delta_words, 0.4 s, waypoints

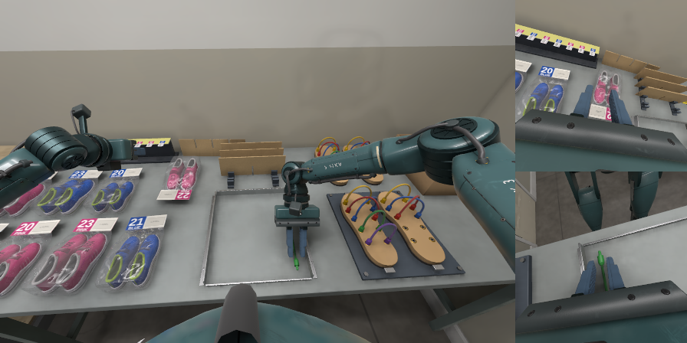R 102 509 260, 1 77 -63, -100 -1 -2, 21. L -344 325 455, 2 60 80, 100 -5 2, 31. Base. Camera 542, 0 66 75, 100 0 0

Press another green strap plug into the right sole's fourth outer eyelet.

R right 2 down 18 near 13 tipaway 0 L right 0 B500500500
